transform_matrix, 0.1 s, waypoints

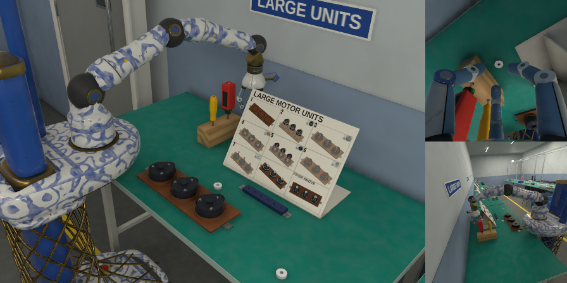R 663 -152 148, -1 0 -100, -87 -49 0, 41, tips 0 -28 147, 25 14 147, -24 14 147. Base. Camera -468 -1108 871, 59 62 -51, 72 -69 1
matrix: 0.491 -0.871 -0.007 0.663 -0.871 -0.491 0.005 -0.152 -0.008 0.004 -1.000 0.148; gripper: 0.041; thumb: 0.000 -0.028 0.147; index: 0.025 0.014 0.147; middle: -0.024 0.014 0.147
base: 0.000 0.000 0.000

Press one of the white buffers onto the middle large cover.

matrix: 0.552 -0.834 -0.004 0.659 -0.834 -0.552 0.005 -0.151 -0.007 0.000 -1.000 0.084; thumb: 0.000 -0.029 0.147; index: 0.025 0.015 0.147; middle: -0.025 0.014 0.147
